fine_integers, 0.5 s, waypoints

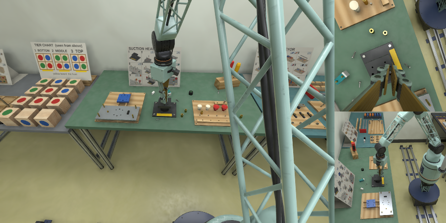R 702 265 114, 0 0 -100, -87 50 0, 6. Camera 60 214 673, 69 3 -72, 5 -100 0
70155,26466,11432,15739,-27170,-13,631

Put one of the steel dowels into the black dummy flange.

70157,26373,11108,15729,-27186,13,22
